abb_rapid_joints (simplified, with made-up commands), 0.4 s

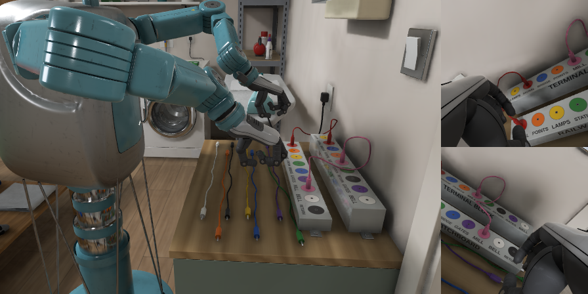R joints 104 53 -114 126 -141 60 -81, 491 -179 123, 7 19 -98, 100 -7 5, 9, tips 17 29 106, 18 64 107, 6 43 74. L joints 112 31 -119 114 46 -73 117, 541 139 144, 16 -6 -99, -94 -32 -13, 9, tips 18 -30 106, 18 -65 108, 6 -43 74. Torso joints 301. Base. Camera 445 -842 436, -7 93 -37, 100 7 0
T_ROB_R: MoveAbsJ [104.4,53.4,-114.1,125.8,-141.0,59.6,-81.4], v10, fine, tool0;
T_ROB_R: g_MoveTo 9.5;
T_ROB_R: Set_thumb [17.3,29.3,106.5];
T_ROB_R: Set_index [17.6,64.2,107.5];
T_ROB_R: Set_middle [6.3,43.5,73.9];
T_ROB_L: MoveAbsJ [112.1,31.5,-119.0,114.3,45.9,-73.4,116.8], v10, fine, tool0;
T_ROB_L: g_MoveTo 9.1;
T_ROB_L: Set_thumb [17.7,-29.8,106.3];
T_ROB_L: Set_index [17.7,-64.6,107.5];
T_ROB_L: Set_middle [6.0,-43.3,74.1];
Set_torso [301.0];
Set_base [0.0,0.0,0.0];

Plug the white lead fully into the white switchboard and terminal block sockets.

T_ROB_R: MoveAbsJ [104.2,40.1,-121.7,139.4,-143.3,94.7,-76.1], v300, fine, tool0;
T_ROB_R: g_MoveTo 9.8;
T_ROB_R: Set_thumb [17.3,29.1,106.5];
T_ROB_R: Set_index [17.5,64.2,107.4];
T_ROB_R: Set_middle [6.3,43.7,73.7];
T_ROB_L: MoveAbsJ [115.0,30.6,-130.8,133.9,44.1,-92.4,114.8], v400, fine, tool0;
T_ROB_L: Set_thumb [17.5,-29.8,106.3];
T_ROB_L: Set_index [17.2,-64.2,107.4];
T_ROB_L: Set_middle [6.0,-43.5,74.4];
Set_torso [306.0];
